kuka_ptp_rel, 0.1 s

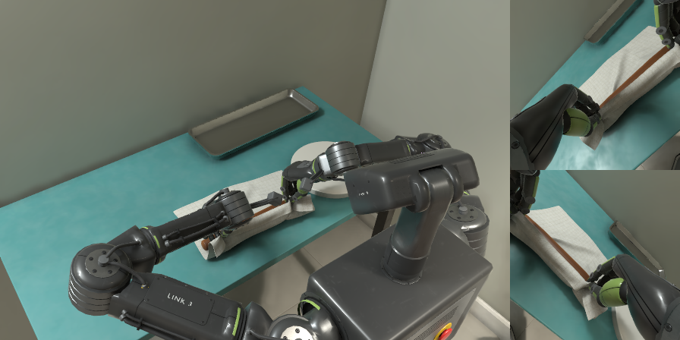R joints 75 44 -65 132 -125 95 -113, 417 -111 64, 1 0 -100, 98 20 1, 0, tips 18 51 120, 25 59 126, 4 49 123, -12 49 122, -28 51 109. L joints 112 43 -107 131 64 -71 84, 418 103 64, 0 -1 -100, -98 19 0, 0, tips 18 -50 120, 23 -60 127, 4 -50 123, -13 -48 121, -28 -50 109. Torso joints 329. Base. Camera -240 507 974, 59 -44 -67, -57 -82 3

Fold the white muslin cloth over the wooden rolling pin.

R: PTP_REL {A1 -0.10, A2 -0.25, A3 -0.19, A4 -1.72, A5 -0.36, A6 -0.97, A7 -1.18}
L: PTP_REL {A1 -0.28, A2 -0.30, A3 -0.31, A4 -1.60, A5 -0.02, A6 0.85, A7 -1.05}
